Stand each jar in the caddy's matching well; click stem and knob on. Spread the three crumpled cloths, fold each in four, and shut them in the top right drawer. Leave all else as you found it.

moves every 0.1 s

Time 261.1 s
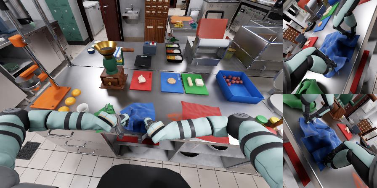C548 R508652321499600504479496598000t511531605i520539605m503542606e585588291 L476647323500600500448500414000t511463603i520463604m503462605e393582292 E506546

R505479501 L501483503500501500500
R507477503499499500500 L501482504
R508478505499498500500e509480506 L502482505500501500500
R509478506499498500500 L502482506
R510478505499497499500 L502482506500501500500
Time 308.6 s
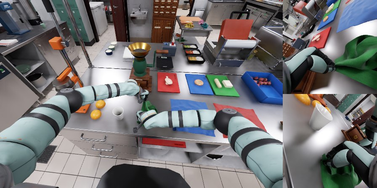C547 R497655333500600501462499593000t513534605i518547606m503543606e575588295 L504648369500600500426500432000t511466605i516456606m504464604e432579312 E506546

Ri500499500m501498499
R500502499t500507498i500495499m501495499
Rt501510496i500492498m501494498
Rt501512495i499492497m501493497
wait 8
R500503498
hold
R500502498
hold
hold
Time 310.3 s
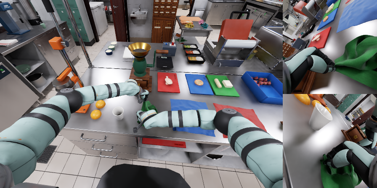C547 R497655333500600502463498593000t513534605i517545605m504542606e575587295 L504648369500600500426500432000t511466605i516456606m504464604e432579312 E506546

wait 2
R500499498t501517494i500490496m500492497 L500495499
R501495498t502519493i499489496 L500492499500501500500
R501488499m501492496 L500486500500502500500
R502480500499499500500i499489495 L501480499501503500500
R504475500t502519492i500488495m501492495 L504476498501503500500
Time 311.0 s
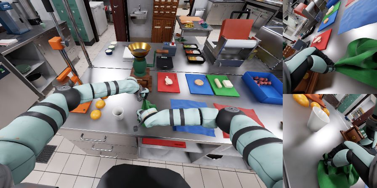C548 R498650333500600501462499593000t513535605i517545606m505543607e577585295 L505643369500600500424500435000t511466605i516456606m504464604e430576312 E506546

R506472499 L505474499500503500500
R508471499e510481505 L506473499
R509472499499500500500e511480505 L507473499500502500500
R508472499e511481504 L507473499500502500500
R509472499e511482503 L507474499500502500500
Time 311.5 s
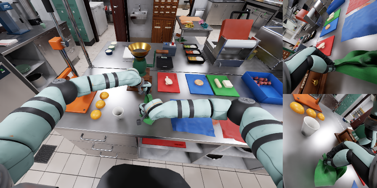C548 R502636333500600500462500592000t514535605i518545606m504542606e583575298 L508629369500600500422500438000t511466605i516456606m504464604e430569314 E506546

R509472500e511481502 L507473499500502500500
R509472499 L507473499500502500500
R509472499 L508473499500502500500
R510472499 L510474499500502500500
R512473499 L511475499500502500500
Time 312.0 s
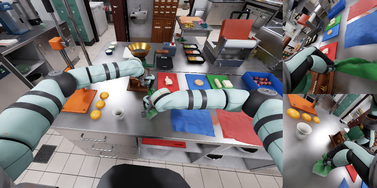C547 R507622333500600500462500592000t514535605i518545606m504542606e589565298 L512617369500600500420500440000t511466605i516456606m504464604e432562316 E506546

R513474499m500492496 L512476499500502500500
R514475499 L513476499500502500500
R515475499 L513477498
R516476498 L515478498500501500500
R517477498 L516479499500501500500
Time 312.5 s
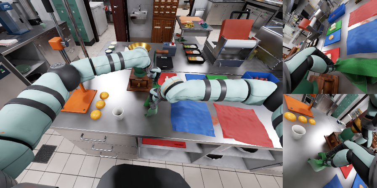C548 R515608333500600500462500592000t514535605i519545606m503540605e597555296 L520603369500600500418500443000t511466605i516456606m504464604e438556317 E506546

R519478499 L517479499500502500500
R519478499 L517479498
R518478499 L517479498501501500500
R518478498 L516479499501501499500
R517480498 L515482498
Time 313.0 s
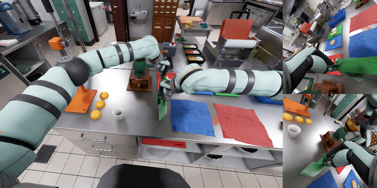C547 R526596333499600500462500592000t514535605i519545606m503540605e606547289 L529593369500600500416500445000t511466605i516456606m504464604e447550318 E506546

R514483499 L512484498500501500500
R509488499 L508488499
R505492499 L504492499
R501495499 L501496499
hold
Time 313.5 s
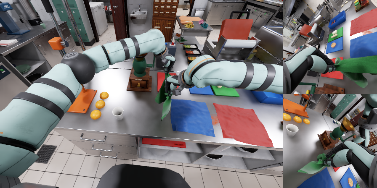C547 R531591333500600500462500592000t514535605i519545606m503540605e610543286 L534588369500600500416500446000t511466605i516456606m504464604e452548317 E506546

hold
hold
hold
hold
L498498498
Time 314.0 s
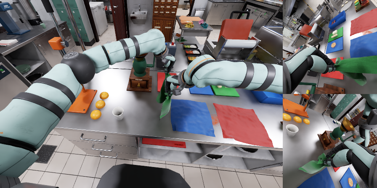C547 R531591333500600500462500592000t514535605i519545606m503540605e610543286 L534588369500600500416500446000t511466605i516456606m504464604e452548317 E506546

hold
hold
hold
hold
hold
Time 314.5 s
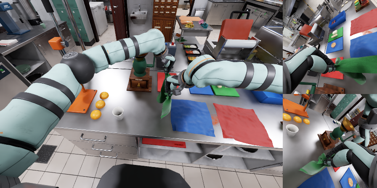C547 R531591333500600500462500592000t514535605i519545606m503540605e610543286 L533588369500600500416500446000t511466605i516456606m504464604e452548317 E506546

hold
hold
hold
hold
hold
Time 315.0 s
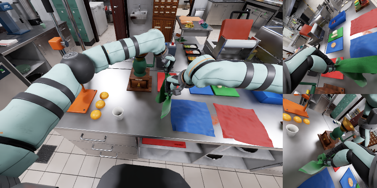C547 R531591333500600500462500592000t514535605i519545606m503540605e610543286 L533588369500600500416500446000t511466605i516456606m504464604e452548317 E506546

hold
hold
hold
hold
hold
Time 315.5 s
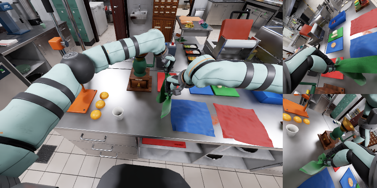C547 R531591333500600500462500592000t514535605i519545606m503540605e610543286 L533588369500600500416500446000t511466605i516456606m504464604e452548317 E506546

hold
hold
hold
hold
hold
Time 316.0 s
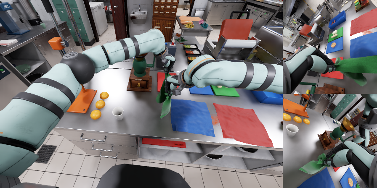C547 R531591333500600500462500592000t514535605i519545606m503540605e610543286 L533588369500600500416500446000t511466605i516456606m504464604e452548317 E506546

hold
hold
hold
hold
hold
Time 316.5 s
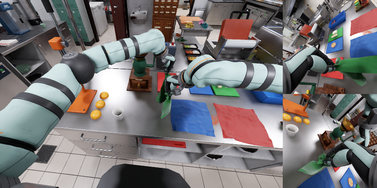C547 R531591333500600500462500592000t514535605i519545606m503540605e610543286 L533588369500600500416500446000t511466605i516456606m504464604e452548317 E506546

hold
hold
hold
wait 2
R499501498 L499501498
R500505496 L500505496
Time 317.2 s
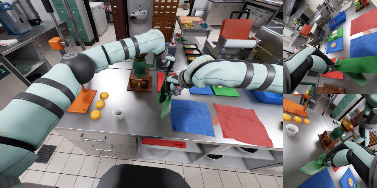C547 R531591333500600500462500592000t514535605i519545606m503540605e610543286 L533588369500600500416500446000t511466605i516456606m504464604e452548317 E506546

R503510494 L503511494
R505515493 L504516492500501500500
R506520491 L504521491e500509499
R504523491501501500500 L502523490
R498523493 L494523493500499500500
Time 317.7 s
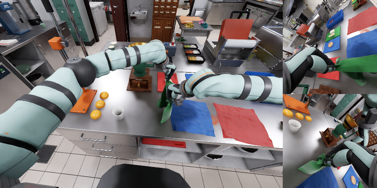C548 R533601329499600500462500593000t514535605i519545606m503540605e612549284 L535598365500600500415500447000t511466605i516456606m504464604e451552317 E506546

R490522495 L486523496
R484521498500501499500 L481521498500498499500
R481520499 L479520499
R480518500500501500500 L478520500500498500500
R481518499500502500500 L479519500
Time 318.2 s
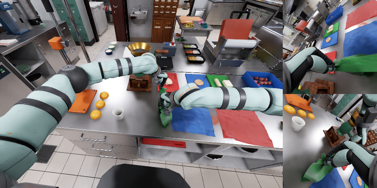C548 R526613329500600500464500593000t514535605i519545606m503540605e606559289 L526611365500600500417500444000t511466605i516456606m504464604e442559317 E506546

R481519499 L480519499500499500500
R481519500501501500500 L479519499500498500500
R481519499500501500500e482515509 L480519500500498500500
R481518499500502500500e481514508 L479520500500498500500
R481518500e481516506 L479520499500498500500
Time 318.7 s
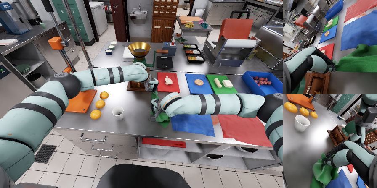C548 R517623329500600500466500594000t514535605i519545606m503540605e596568294 L517621365500600500419500442000t511466605i516456606m504464604e433565316 E506546

R481518500e481517505 L479519499
R481519499501501501500e481517504 L480519500500498500500
R482519499501502501500e481517503 L480519500
R482518500500502500500 L480519499500498500500
R481518499 L480520500500498501500
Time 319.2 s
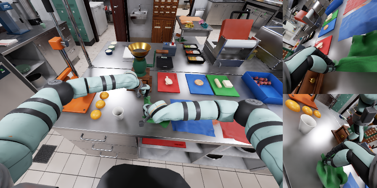C548 R505635330500600500469500595000t514535605i519545606m503540605e585577296 L504634365501600500421500439000t511466605i516456606m504464604e426571313 E506546

R480517499500501500500 L479518500500498501500
R479516500 L478517499500498500500
R478514500501502500500 L477515499500498500500
R477512499 L475513500500497500500
R476510499500502501500 L474511500500497500500
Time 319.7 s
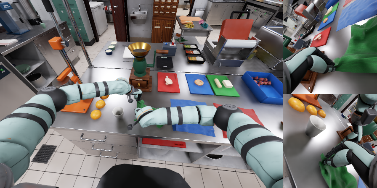C548 R494645330501600500471500596000t514535605i519545606m503540605e573585296 L492644366500600500424500435000t511466605i516456606m504464604e418576309 E506546

R476509500500502501500 L475510500501497500500e486502494
R481511500 L480512499
R487512499 L487514499500499500500
R493509499 L494511499
R498506499 L498506499
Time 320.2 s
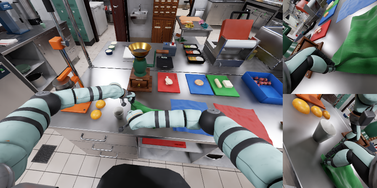C547 R485651331500600500473500596000t514535605i519545606m503540605e563589295 L483651366501600500426500433000t511466605i516456606m504464604e414578307 E506546

L500502499
R501500499 L501500499
hold
hold
R501498499500501500500
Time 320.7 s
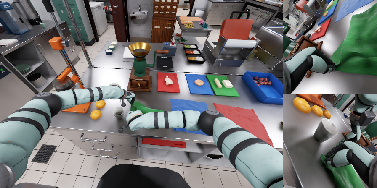C547 R484652331500600500473500596000t514535605i519545606m503540605e562590295 L482652366500600500426500433000t511466605i516456606m504464604e414579307 E506546

hold
L502498498
L503498499
L502498499
hold
hold
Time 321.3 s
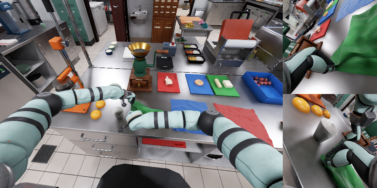C547 R484652331500600500474500597000t514535605i519545606m503540605e562590295 L483652366500600500426500433000t511466605i516456606m504464604e414579307 E506546

R501495499501499500500e500495503 L501495499500499500500
R501492499 L502491499500498500500
R502486499500498500500 L503485499500496500500
R502480499499496500500 L504479498500495501500
R503475499500495500500 L505474498500494501500
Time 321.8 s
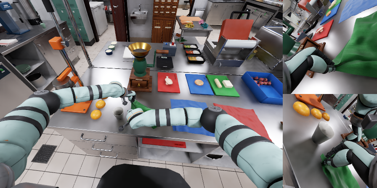C548 R485648331500600500471500596000t514535605i519545606m503540605e564586297 L483648366500600500429500430000t511466605i516456606m504464604e413576307 E506546

R504472499500495500500 L505471499500493500500
R503471499500495500500 L505470499500493500500
R503471499500495500500e508480508 L504470499500493500500
R502471500500495500500 L503470499500493500500
R501471500500494500500 L504470499500493500500
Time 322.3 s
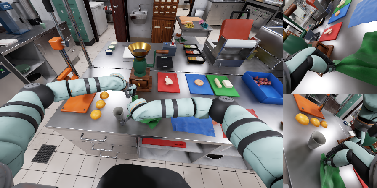C548 R486632331500600501461499592000t514535605i519545606m503540605e569577301 L486631366500600500439500420000t511466605i516456606m504464604e411569309 E506546

R501471499500495500500 L503470499500493500500
R500471499500495500500 L503469499500493501500
R500472499500495500500 L503469499500493501500
R500471499500495500500 L502470499500494500500
R500471499500495500500 L502470500500494500500
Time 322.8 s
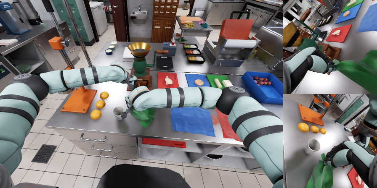C548 R486617331500600501452499588000t514535605i519545606m503540605e571568303 L487615367500600500450500413000t511466605i516456606m504464604e411561310 E506546

R500471499500495500500 L503469500500493500500e504480504
R500471499500495500500 L503470499500493500500
R500471499500496500500 L502470499500494500500
R500472499500496500500 L502470499500494500500
R500472499500495500500 L502470499500493500500
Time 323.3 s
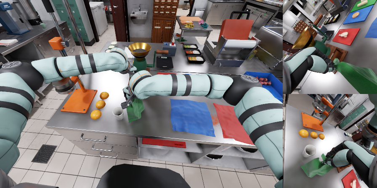C547 R485602331500600501445499583000t514535605i519545606m503540605e573558305 L488600367500600500462500408000t511466605i516456606m504464604e412551312 E506546

R500474499499495500500 L502473499500494500500
R500477499499496500500 L502477499500495501500
R500484499500497500500 L502483499500496501500
R501490499 L502489499
R501494499 L501494499
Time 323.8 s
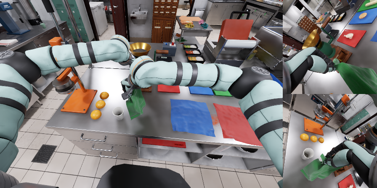C547 R485592331500600500439500579000t514535605i519545606m503540605e574552305 L488589367500600500470500405000t511466605i516456606m504464604e414544312 E506546

hold
hold
hold
hold
hold
